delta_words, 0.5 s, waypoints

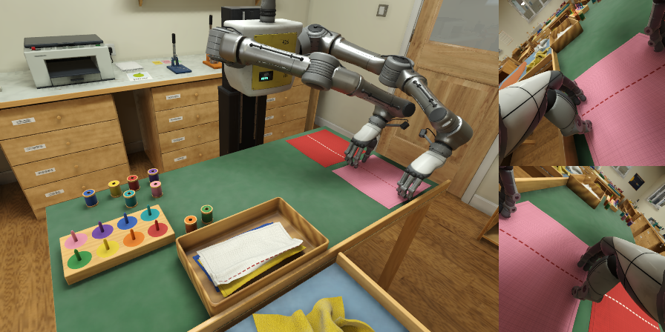R 453 581 944, 0 100 0, -84 0 -54, 43, tips 14 21 134, 25 81 135, 6 81 136, -11 81 131. L 563 582 770, 0 100 1, 84 0 54, 43, tips 14 -21 134, 24 -80 135, 7 -81 135, -11 -82 131. Base. Camera 1360, 2 55 84, 100 -4 0

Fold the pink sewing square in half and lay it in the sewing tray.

R down 4 open 1t500500500i500500500m500500500r500500500 L down 7 tipaway 0 open 1t500500500i500500500m500501500r500500500 B500501500
